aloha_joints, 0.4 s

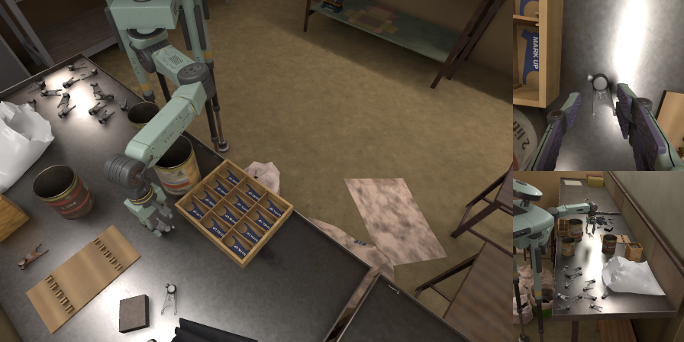R joints -41 105 93 66 79 93 -81, 859 88 44, 3 6 -100, 82 -57 -1, 47. Torso joints 609. Base. Camera 1240 362 840, -57 1 -82, 3 100 -1
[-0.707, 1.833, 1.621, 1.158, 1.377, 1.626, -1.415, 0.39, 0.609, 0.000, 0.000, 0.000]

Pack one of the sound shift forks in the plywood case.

[-0.697, 1.859, 1.681, 1.221, 1.467, 1.575, -1.602, 0.27, 0.609, 0.000, 0.000, 0.000]
